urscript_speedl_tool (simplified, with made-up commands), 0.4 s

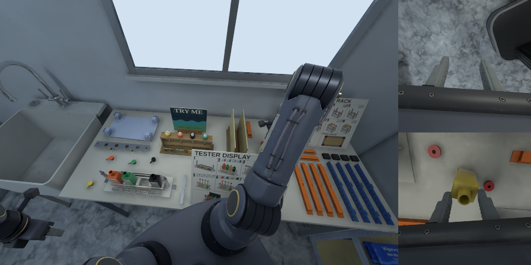R 375 677 465, 0 100 0, -8 0 100, 42. L -502 616 51, 0 100 0, 100 0 -9, 50. Base. Head -25 52. Camera 799, 0 79 61, 100 0 0

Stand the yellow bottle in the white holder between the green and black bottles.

right: speedl(in_tool([0.000, 0.000, 0.013, -0.01, 0.00, 0.00]), a=5)
right: rq_move(225)
left: speedl(in_tool([0.000, 0.000, 0.000, 0.00, 0.00, 0.00]), a=5)
left: rq_move(139)
set_base([0.000, 0.000, 0.000])
set_head([0.00, 0.00])
